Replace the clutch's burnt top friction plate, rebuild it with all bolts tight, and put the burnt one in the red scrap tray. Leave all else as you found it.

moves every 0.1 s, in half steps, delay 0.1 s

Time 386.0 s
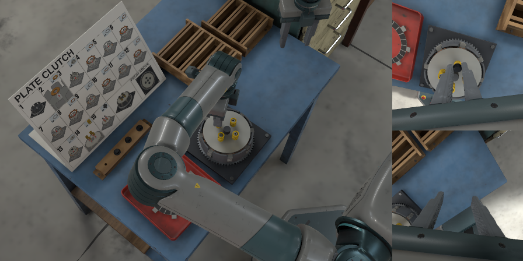C563 R572797466500600500599500511060e654723488 L517818414500600500516500599018e482733338

L500496498500426500500
L500498498500460500500
L500498498500486500491
L500498498500508500500
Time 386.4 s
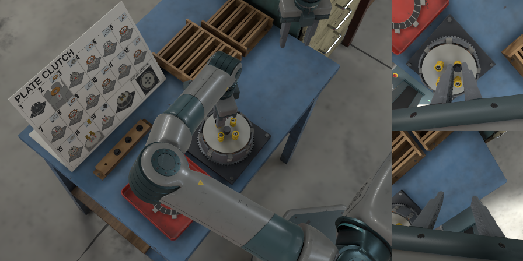C563 R572797466500600500599500511060e654723488 L517818414500600500473500596018e483730338

L500498498500532500500
L500498498500566500497
L500498498500600500500
L500498498500622500497
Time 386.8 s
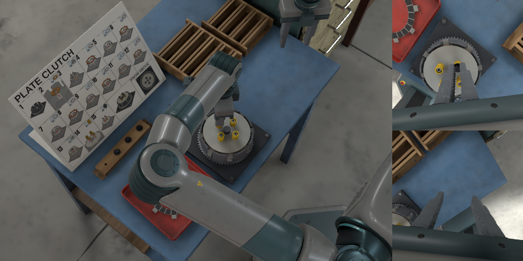C563 R572797466500600500599500511060e654723488 L517818414500600500496500600011e483731338

L500498498500632500497
L500498498502634500497e492524499
L500498498502634500497
L500498498502632500497
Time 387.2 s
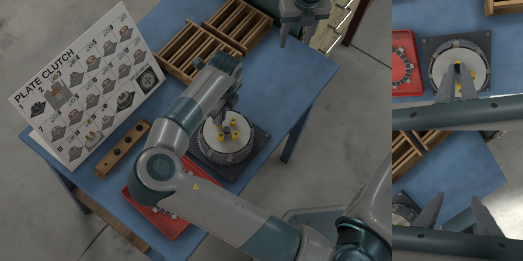C563 R572797466500600500599500511060e654723488 L517818414500600500566500575011e481735338

L500498498500632500500
L500498498500632500497
L500498498500634500497e496522501
L500498498500634498500
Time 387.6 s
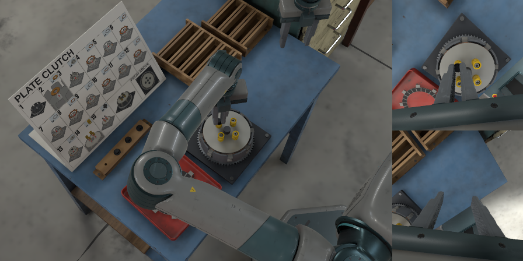C563 R572797466500600500599500511060e654722489 L517818414500600500600500506011e480739338

L500498498500634498500
L500498498500632500500
L500498498500632500500e498518502
L500498498500632500500
